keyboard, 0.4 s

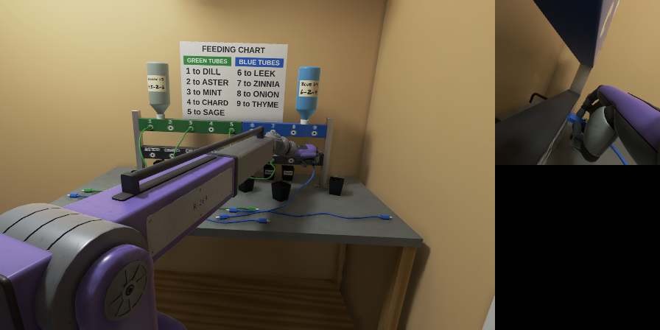R 283 294 1043, 47 81 35, 87 -50 0, 0, tips 17 36 105, 19 57 103, 7 31 73, -8 28 69, -16 29 61. Base. Camera 402, 1 28 96, 100 -3 0

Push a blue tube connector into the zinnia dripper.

> d1 r2 s7 thumb -2 -16 11 index -3 17 11 ring 0 0 2 little 0 0 -2 B 0 0 0.1
